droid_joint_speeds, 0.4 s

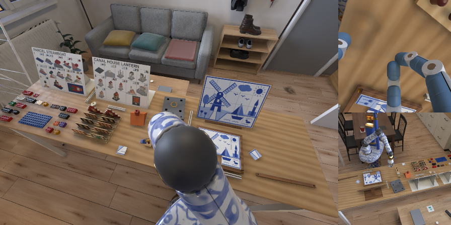R joints -93 38 -22 109 19 34 29, 181 436 87, 5 3 -100, 85 52 6, 39, tips 0 -71 147, 10 3 147, -1 -1 141. Torso joints 534. Base. Head 45 54. Camera -8 203 790, 42 42 -81, 71 -71 0

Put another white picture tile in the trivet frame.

[-0.30, 0.45, -0.01, -0.91, 0.05, 0.53, 0.46, 0.73, 0.000, 0.000, 0.000, 0.000, 0.000, 0.000, 0.000, 0.000, 0.000, -0.002, 0.000, 0.000, 0.000, 0.00, 0.00]
